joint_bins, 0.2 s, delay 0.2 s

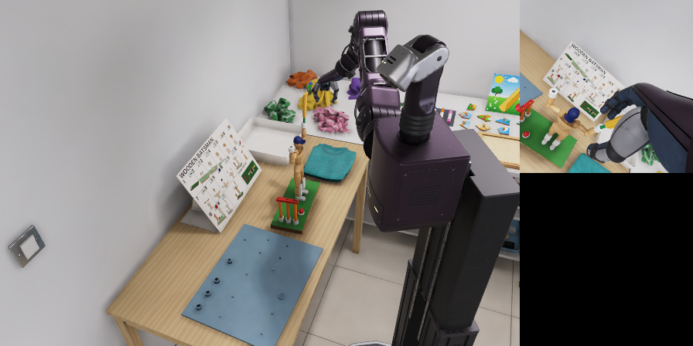R joints 14 122 -106 77 53 51 70, 106 -654 483, 7 8 -99, 92 -40 3, 44, tips 12 11 104, 20 68 106, 5 68 105, -8 34 55, -19 34 49. Torso joints 922. Base. Camera 392 758 1335, -1 -77 -63, -99 8 -8

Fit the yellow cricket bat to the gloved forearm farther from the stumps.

128 128 127 129 129 127 127 140 128 128 128 128 128 128 128 128 128 128 128 128 128 128 128 128 128 128 128
